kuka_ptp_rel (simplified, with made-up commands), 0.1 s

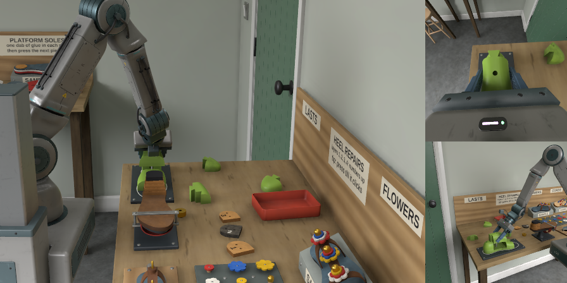R joints 56 28 11 130 102 32 28, 479 -252 87, 71 10 -70, 15 -99 1, 58. Torso joints 485. Base. Camera -1253 -422 709, 95 -1 -32, -1 -100 2

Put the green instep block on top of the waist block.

PTP_REL {A1 -0.58, A2 1.09, A3 -0.33, A4 0.07, A5 2.27, A6 -0.28, A7 -2.01}
GRIP(44.8)
